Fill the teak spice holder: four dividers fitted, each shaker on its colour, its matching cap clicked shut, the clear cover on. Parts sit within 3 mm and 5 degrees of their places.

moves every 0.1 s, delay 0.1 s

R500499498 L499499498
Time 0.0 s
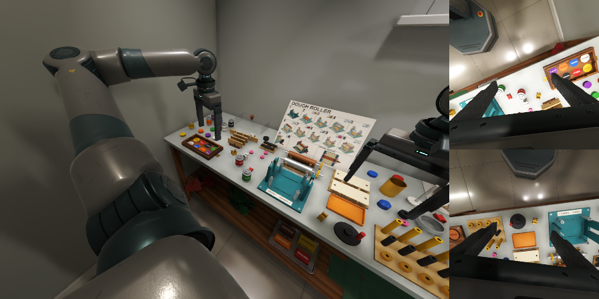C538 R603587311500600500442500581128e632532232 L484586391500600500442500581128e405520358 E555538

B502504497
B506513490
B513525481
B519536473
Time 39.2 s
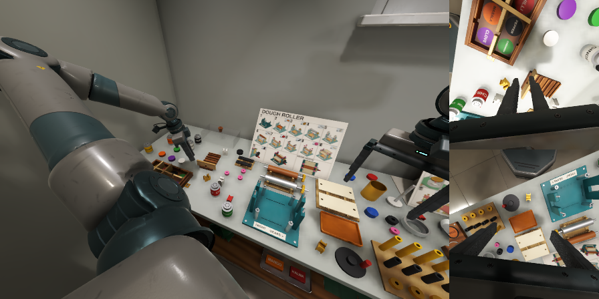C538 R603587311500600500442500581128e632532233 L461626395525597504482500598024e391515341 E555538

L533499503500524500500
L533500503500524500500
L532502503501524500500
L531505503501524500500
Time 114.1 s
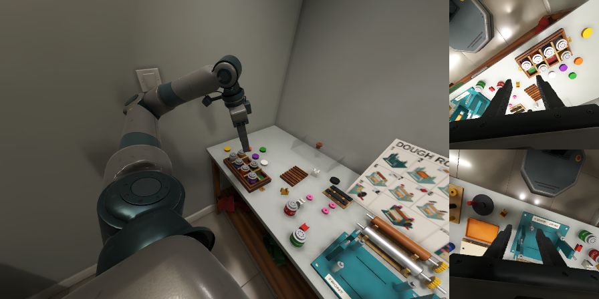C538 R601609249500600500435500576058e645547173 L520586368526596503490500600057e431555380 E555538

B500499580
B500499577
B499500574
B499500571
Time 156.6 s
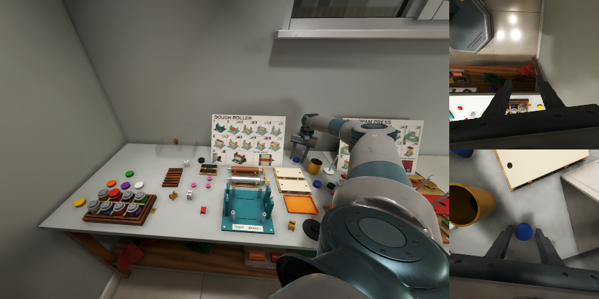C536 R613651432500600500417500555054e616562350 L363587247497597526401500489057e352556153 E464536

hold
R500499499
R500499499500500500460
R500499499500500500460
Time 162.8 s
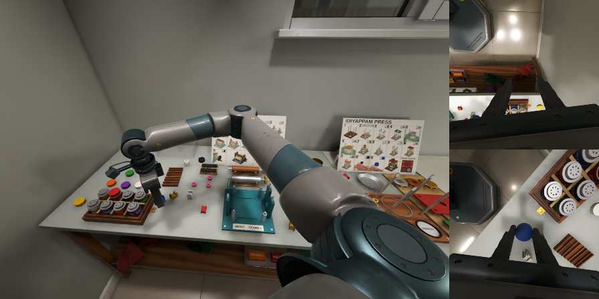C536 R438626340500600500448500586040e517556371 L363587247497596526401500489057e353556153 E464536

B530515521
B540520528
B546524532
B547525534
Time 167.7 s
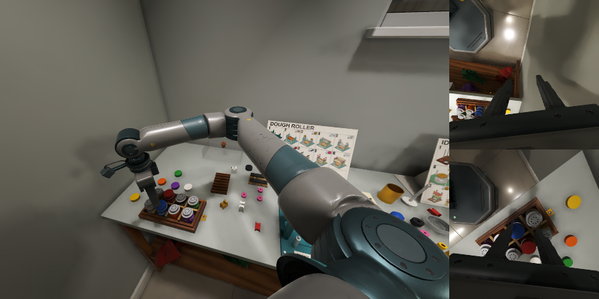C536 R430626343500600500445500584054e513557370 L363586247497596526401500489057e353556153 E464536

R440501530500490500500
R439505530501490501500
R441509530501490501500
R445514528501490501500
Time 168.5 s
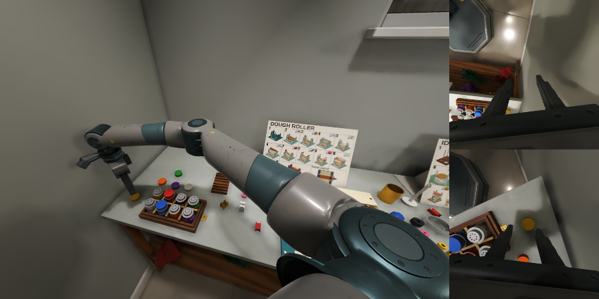C536 R397634359501600498429502571054e483560353 L363587247497597526401500489057e354556153 E464536

R499519501
hold
R501503500
hold
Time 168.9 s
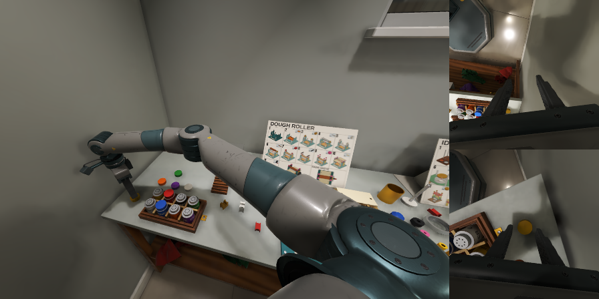C536 R396640360500600499428501570054e480564351 L363587247497596526401500489057e353556153 E464536

hold
hold
R502506501501500501500
R501514502
R501520502
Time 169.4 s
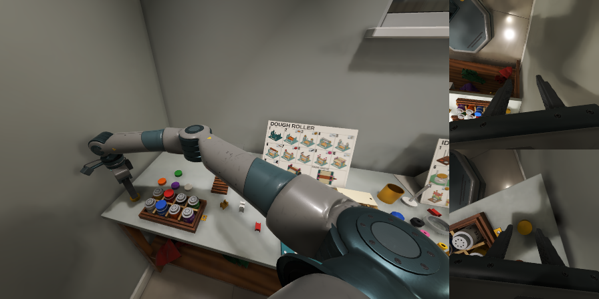C536 R396641360500600500428500570054e480565351 L363587247497596526401500489057e353556153 E464536

R501522501
R501519500
R501515500
R502509500
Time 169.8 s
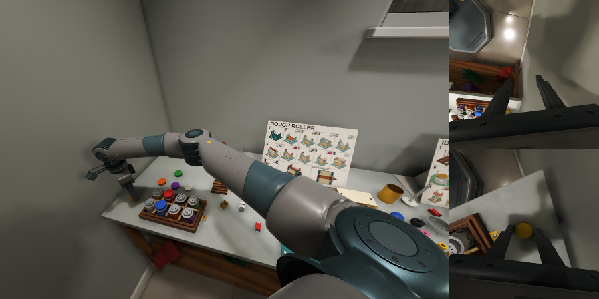C536 R396648361500600500428500570054e480569350 L363587247497596526401500489057e353556153 E464536

hold
hold
hold
R501499499500500500460
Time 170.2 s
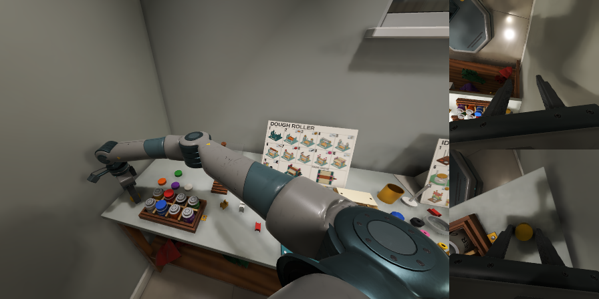C536 R396650361500600500428500570054e480570350 L363587247497596526401500489057e353556153 E464536

R501499499500500500460
R501499499500500500460
R502499500500500500490
R502497500500500500490
R502485500500500500490
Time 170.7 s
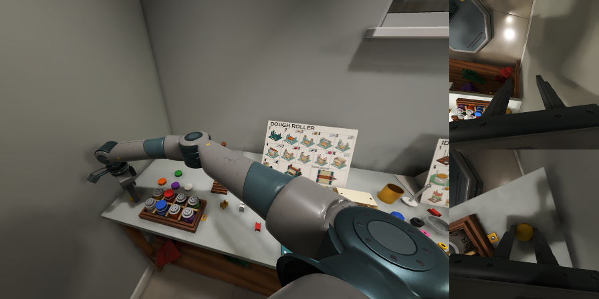C536 R396650361500600500428500570040e480570349 L363587247497596526401500489057e353556153 E464536

R502471500
R504455499500503500500
R509447498500506500500
R524448496500509500500
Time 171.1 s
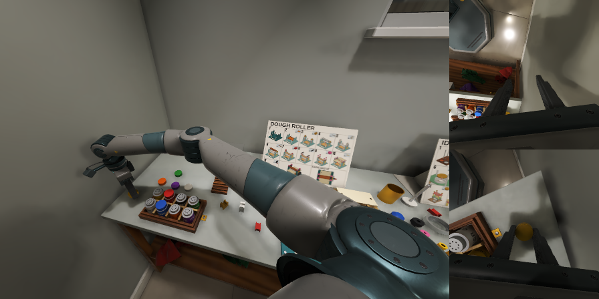C536 R396641361500600500429499571040e481566351 L363587247497596526401500489057e354556153 E464536

R541457494500511500500
R556472493499512500500
R563484492499512500500
R561494491498511499500
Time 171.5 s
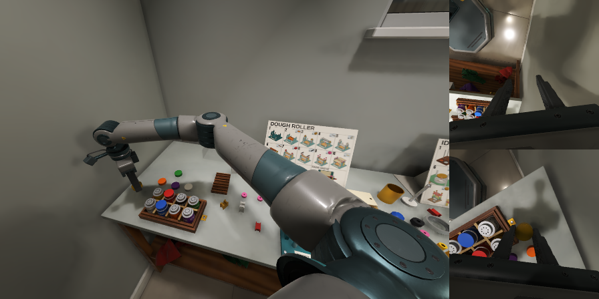C536 R408628359499600501438498579040e492558360 L363587247497596526401500489057e353556153 E464536

R554499491498510499500
R542503493499507499500
R531505495499505499500
R519505497
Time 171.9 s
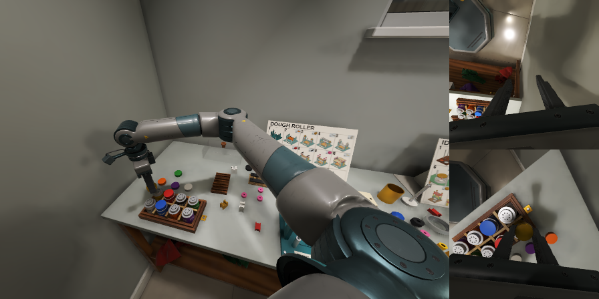C536 R424628357499600501447499585040e508557368 L363587247497596526401500489057e353556153 E464536

R510503498
R505501499
hold
hold
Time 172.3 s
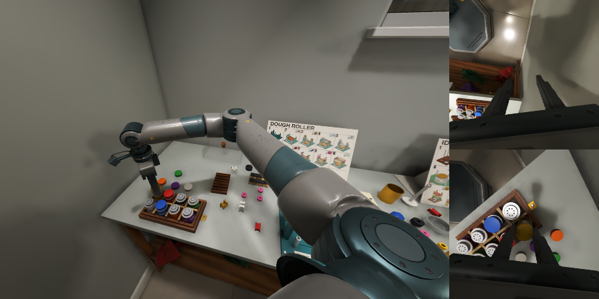C536 R428629356500600500448500586040e512558369 L363587247497596526401500489057e353556153 E464536

hold
R501501501
R501503502
R501506502
R501508501
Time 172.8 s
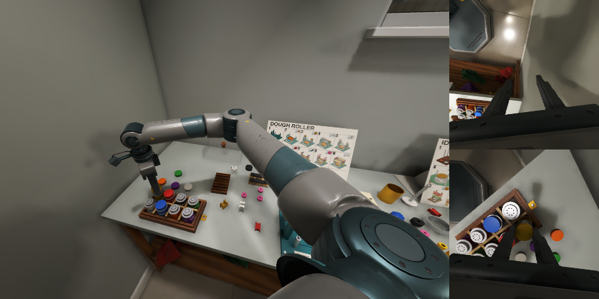C536 R428630357500600500448500586040e512558369 L363587247497596526401500489057e353556153 E464536

R502510500
R502511499
R501512500
R501512500
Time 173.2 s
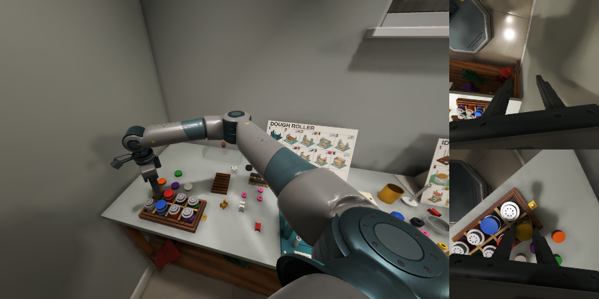C536 R428633357500600500448500586040e512560369 L363587247497596526401500489057e353556153 E464536

R501509500
R501510500
hold
hold
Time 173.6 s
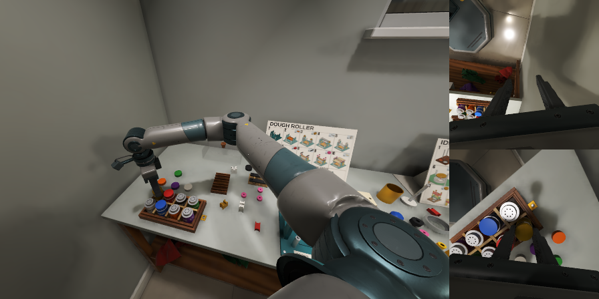C536 R427634357500600500448500586040e512561369 L363587247497596526401500489057e353556154 E464536

R502505500
R502501500
R502500500
hold
hold
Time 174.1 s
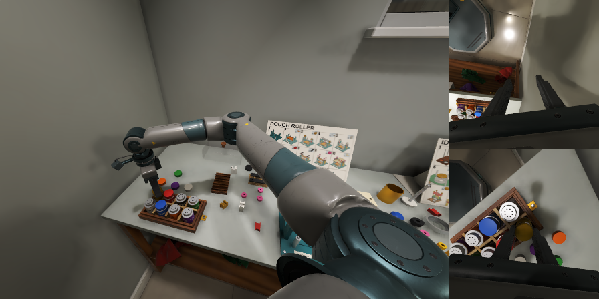C536 R428634357500600500448500586040e512561369 L363587247497596526401500489057e353556153 E464536

R502499500
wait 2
R501499499
R501499499500500500514
hold
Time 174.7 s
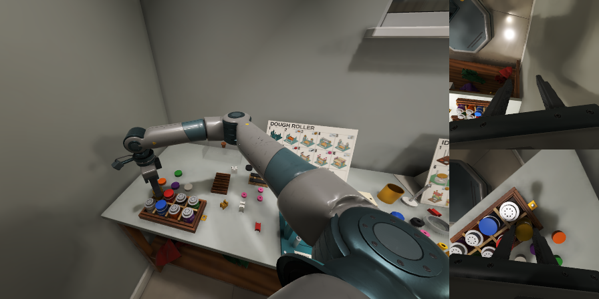C536 R428634357500600500448500586040e512561369 L363587247497596526401500489057e353556153 E464536

hold
hold
R501498500
R501490500
R501479502
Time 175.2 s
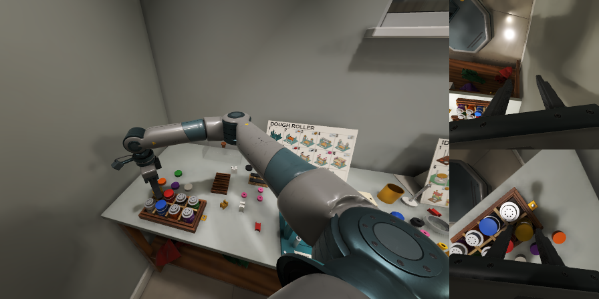C536 R428634357500600500448500586054e512561369 L363587247497596526401500489057e353556153 E464536

R497474513
R493476528
R488485543
R485496553
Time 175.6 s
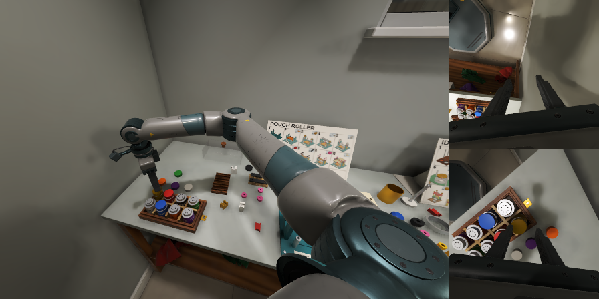C536 R426627362500600500448500586054e512557369 L363587247497596526401500489057e353556153 E464536

R484507556
R485515553
R489524541
R493530527
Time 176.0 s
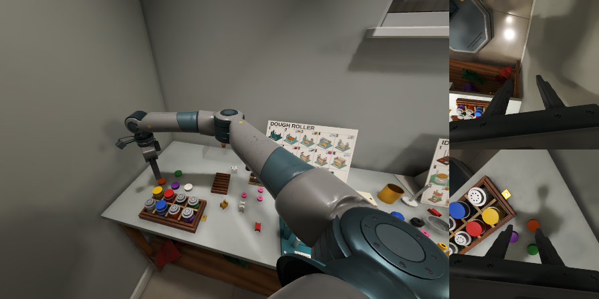C536 R421629379500600499448501586054e506558366 L363587247497597526401500489057e353556153 E464536

R498532514
R500528506
R501519502
hold
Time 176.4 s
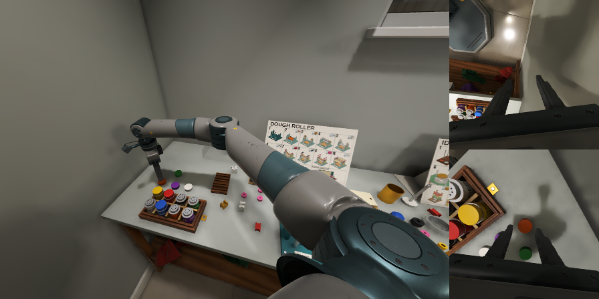C536 R419639384500600499448501586054e502563364 L363587247497596526401500489057e353556153 E464536

R501503500
hold
hold
hold
R501507500500501500500
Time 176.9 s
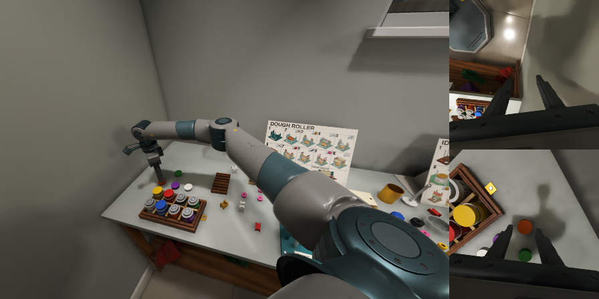C536 R419640385500600500448500586054e502565364 L363587247497596526401500489057e353556153 E464536

R501514501
R501521501
R501522501
R501519500
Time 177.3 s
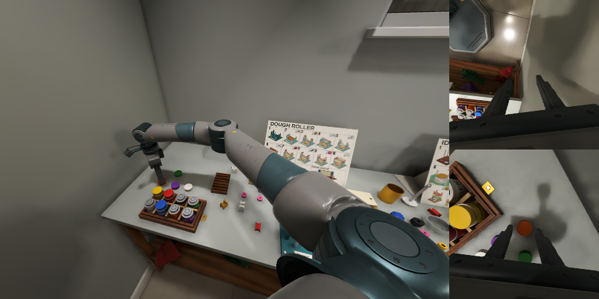C536 R419644385500600500449500586054e501567364 L363587247497596526401500489057e353556153 E464536

R501515499
R501509499
hold
hold
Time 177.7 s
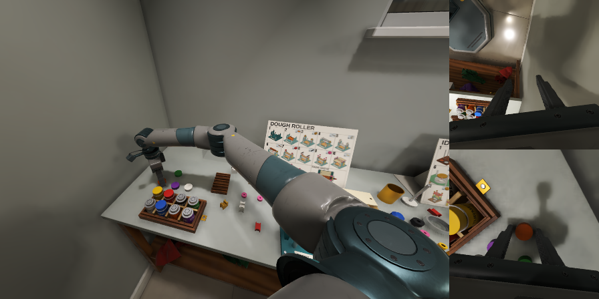C536 R419650385500600500449500586054e501570363 L363587247497596526401500489057e353556153 E464536

hold
R502499500500500500460
R502499500500500500460
R501499500500500500460
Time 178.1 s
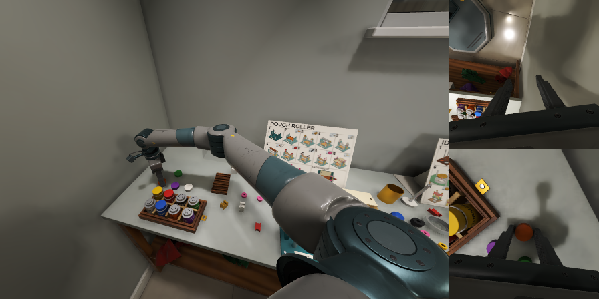C536 R419650385500600500449500586040e501570363 L363587247497596526401500489057e353556153 E464536

R501499499500500500490
R501497499500500500490
R502485499501500500490
R502470499
R503454497
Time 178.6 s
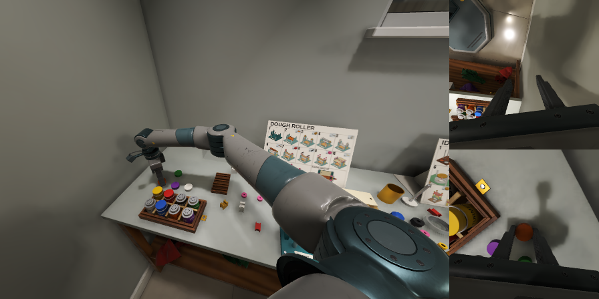C536 R419649385500600500449500586040e501570363 L363587247497596526401500489057e353556153 E464536

R506446492
R516448478499500500500
R526458463
R535473451
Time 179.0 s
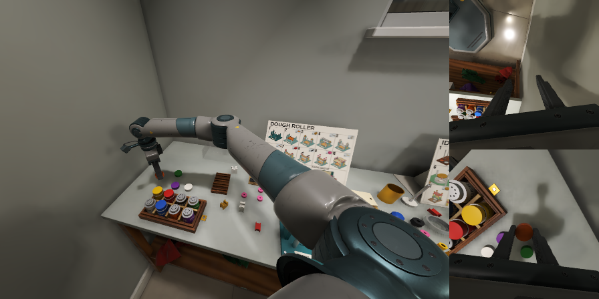C536 R420634383500600501449499586040e504561366 L363587247497596526401500489057e353556153 E464536

R539485444
R542494440
R542498439
R542500439
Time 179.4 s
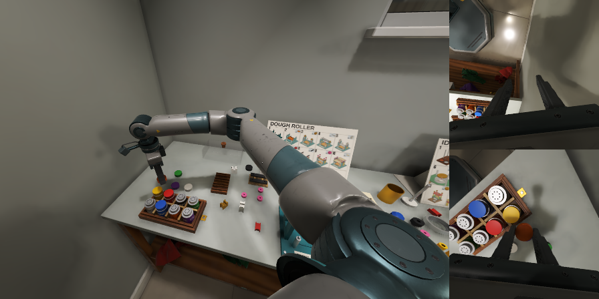C536 R431627366499600501449499586040e517558371 L363587247497596526401500489057e353556153 E464536

R541500440e521499505
R537501445
R533501452
R526504463
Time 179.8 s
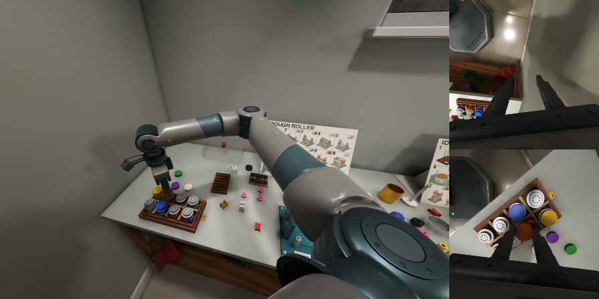C536 R444627347500600501449499586040e525557373 L363587247497596526401500489057e353556153 E464536

R519506473
R512506484
R506503492
hold
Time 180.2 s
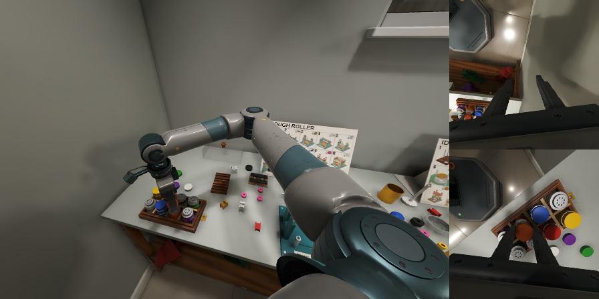C536 R451629337500600500449500586040e528558373 L363587247497596526401500489057e353556153 E464536

hold
hold
R501501498
R501503497
R501506497
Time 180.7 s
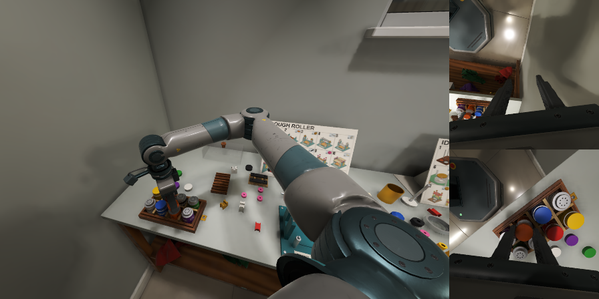C536 R451629336500600500449500586040e528559373 L363587247497596526401500489057e353556153 E464536

R501508498
R501510499
R501512500500500501500
R501513500
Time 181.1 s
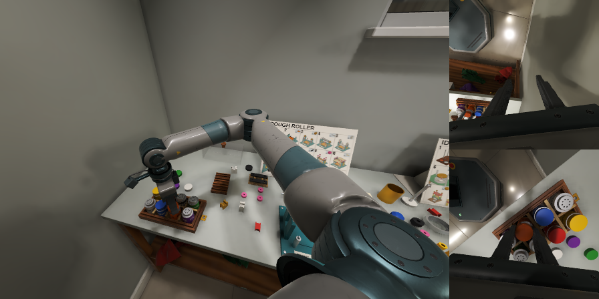C536 R451631336500600500449500586040e527560373 L363587247497596526401500489057e353556153 E464536

R502516500
R502517500
R502515500
R502512500
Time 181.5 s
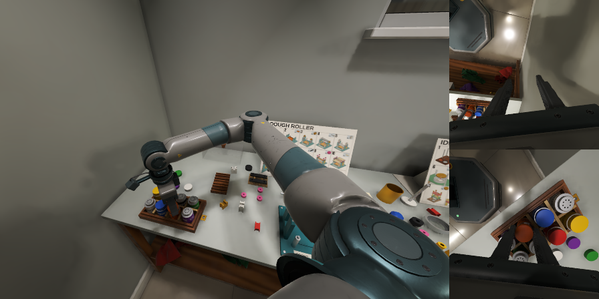C536 R451633336499600501449498586041e527562374 L363587247497596526401500489057e353556154 E464536

hold
R503504499
R503499500
hold
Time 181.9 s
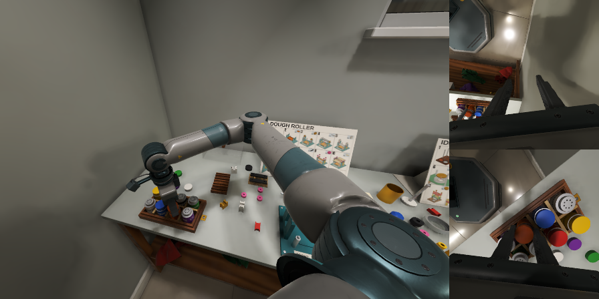C536 R451634336499600501449499586040e527563374 L363587247497596526401500489057e353556154 E464536

R502499500
hold
hold
R502502499
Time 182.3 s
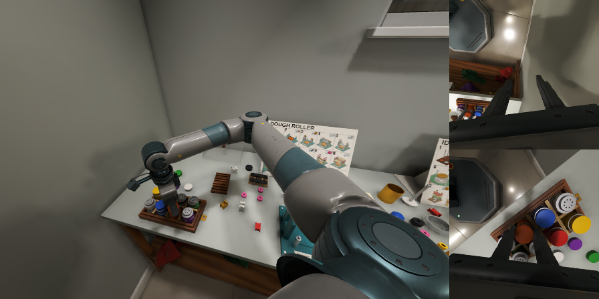C536 R451634336499600500449500586040e528562373 L363587247497597526401500489057e353556153 E464536

R501506500
R501509500
R502511500
hold
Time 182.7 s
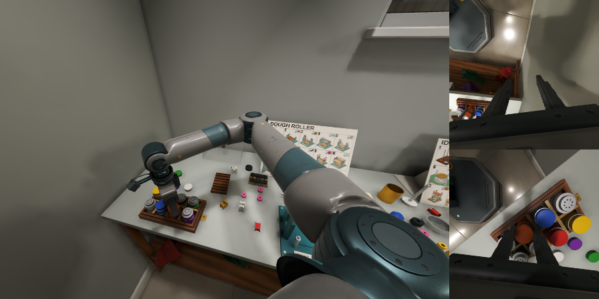C536 R451635336499600501449499586040e528563373 L363587247497596526401500489057e353556153 E464536

hold
R502506499
R502501499
R502500499
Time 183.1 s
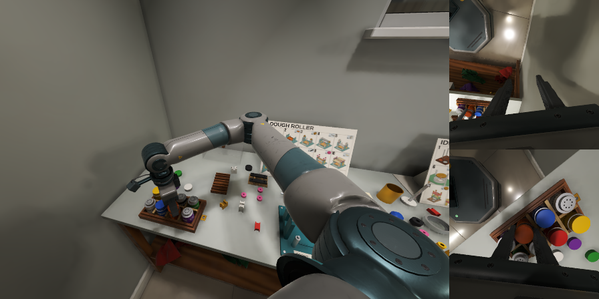C536 R451635336499600501449498586040e527563374 L363587247497596526401500489057e353556154 E464536

hold
hold
hold
R502498500
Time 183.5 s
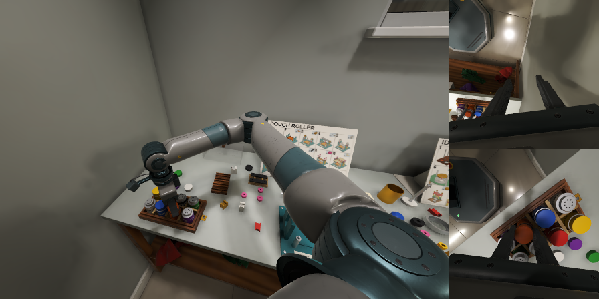C536 R451634336499600500449500586040e528563373 L363587247497597526401500489057e353556153 E464536

R501496500
R501496501
R500497502
R501499502
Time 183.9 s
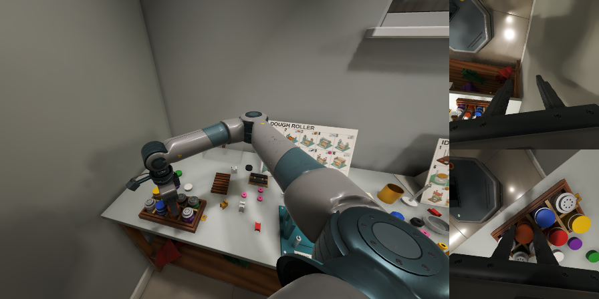C536 R451634336500600500449500586040e528562373 L363587247497596526401500489057e353556153 E464536

R501501501
hold
hold
hold
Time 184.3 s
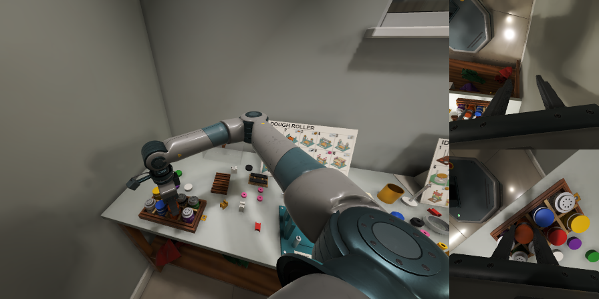C536 R451634336500600500449500586040e528562373 L363587247497596526401500489057e353556153 E464536

hold
R501500500
R502501500
hold
R502501500
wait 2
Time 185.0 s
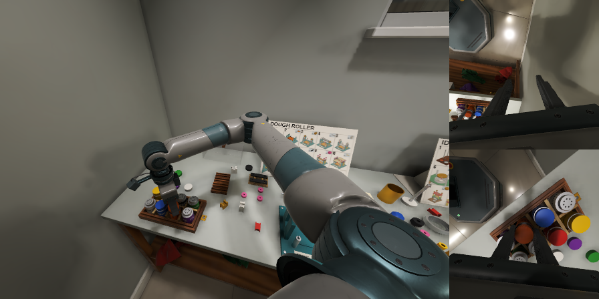C536 R451634336499600500449500586040e528563373 L363587247497596526401500489057e353556153 E464536

R501500500500500500510
hold
hold
R501500500
hold
